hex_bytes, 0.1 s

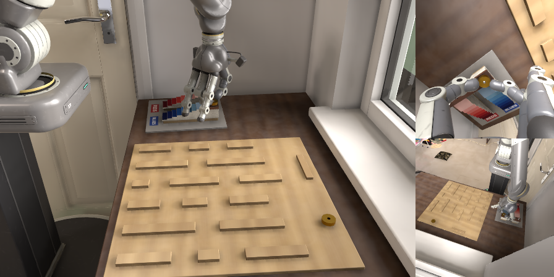R 6 478 1048, -1 100 0, -58 0 -82, 20, tips 0 -23 158, 30 103 173, 0 20 160, -30 95 176. Camera 548, -1 50 87, 100 2 0

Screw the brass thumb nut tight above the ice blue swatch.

800800800800800800F848007EE80C8007FA80F800820812800800800
